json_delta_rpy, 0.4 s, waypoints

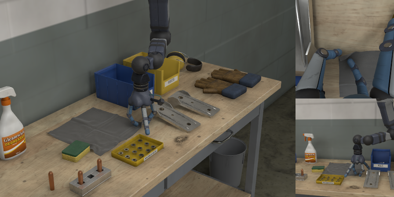R -16 133 916, 0 0 -100, 67 74 0, 26, tips 0 -21 147, 115 0 129, 0 21 147, -114 0 129. Base. Camera -1066 1537 1848, 53 -73 -43, -81 -58 -1

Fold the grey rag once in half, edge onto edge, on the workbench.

{"arm": {"position": {"x": -0.1, "y": -0.1, "z": 0.0}, "grip": 0.08, "thumb": {"thumb_x": 0.0, "thumb_y": 8.1, "thumb_z": 0.0}, "index": {"index_x": -0.8, "index_y": 0.0, "index_z": 0.2}, "middle": {"middle_x": 0.0, "middle_y": -7.7, "middle_z": 0.0}, "ring": {"ring_x": -0.3, "ring_y": 0.0, "ring_z": -0.3}}, "base": {"forward": 0.1, "left": 0.1, "turn_left": 0.0}}
